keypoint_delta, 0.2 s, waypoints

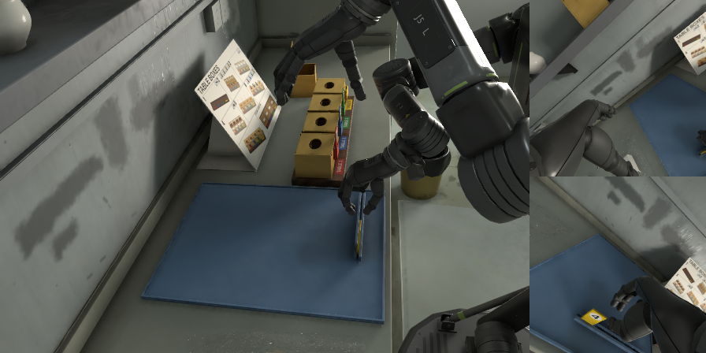R 148 673 851, -10 99 3, -97 -11 20, 16, tips 15 31 124, 24 62 125, 6 62 125, -10 40 66, -21 40 59. L 61 321 702, 0 100 0, 97 0 -23, 96, tips 15 12 123, 21 -106 124, 4 -106 125, -13 -107 122, -28 -104 102. Base. Camera 793, -5 56 83, 100 9 0

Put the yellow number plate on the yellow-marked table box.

R500502488496500499504501497t500501500i500500500m500500499r500500499l500500500 L500499501500501499500501499 B500500500
